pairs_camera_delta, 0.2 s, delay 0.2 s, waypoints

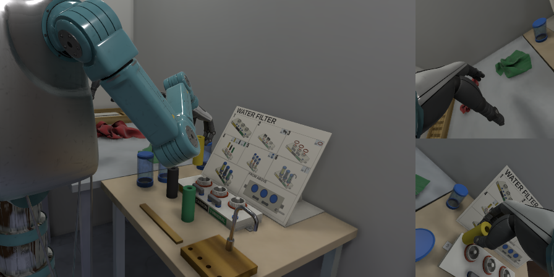R -30 10 1104, -7 96 28, 81 -11 57, 28, tips 16 24 124, 21 67 125, 3 67 125. L -411 -148 1251, -7 96 28, -55 19 -81, 96, tips 15 12 123, 21 -106 124, 4 -106 125. Base. Camera 480, 7 -96 -28

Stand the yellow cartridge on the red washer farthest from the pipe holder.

R: position x=+24 y=+32 z=-44 rotation rx=-0.3 ry=-0.4 rz=-0.2 grip=-14 thumb thumb_x=+2 thumb_y=+19 thumb_z=-5 index index_x=-1 index_y=-12 index_z=-4 middle middle_x=+1 middle_y=-8 middle_z=-3 | L: position x=+0 y=+0 z=+0 | base forward=+0 left=+0 turn_left=+0.0
